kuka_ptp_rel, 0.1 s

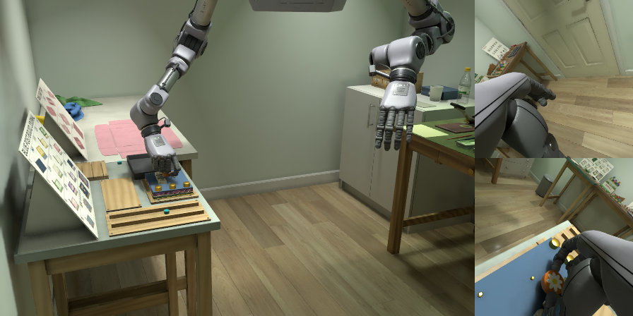R joints -32 33 96 74 -51 -84, 191 -356 42, 0 0 -100, 45 90 0, 15, tips 15 25 108, 23 66 109, 5 45 63, -12 43 56, -28 40 51. L joints -56 26 143 -1 -51 26, 217 314 266, 0 0 -100, -100 0 0, 96, tips 15 12 123, 26 -105 124, 5 -106 125, -16 -106 122, -40 -102 103. Torso joints 784. Base. Camera 1349 435 595, -85 -40 -33, -42 91 0

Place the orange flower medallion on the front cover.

R: PTP_REL {A1 0.11, A2 -0.05, A3 -0.15, A4 0.20, A5 -0.12, A6 0.01}
R: GRIP(0.2)
L: PTP_REL {A1 -0.04, A2 0.10, A3 -0.01, A4 -0.04, A5 0.04, A6 0.12}
